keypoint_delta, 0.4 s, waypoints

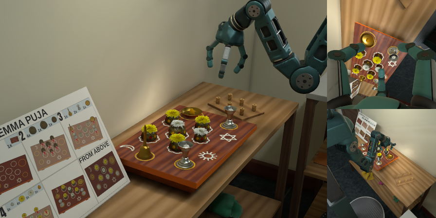R 211 524 1558, -14 99 5, 74 14 -66, 84, tips 0 -50 153, 44 25 152, -43 25 152. Base. Camera 763, 1 40 92, 100 -3 0

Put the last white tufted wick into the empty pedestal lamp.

R493489525454488535534510470t500472499i525515500m475515500 B500500500
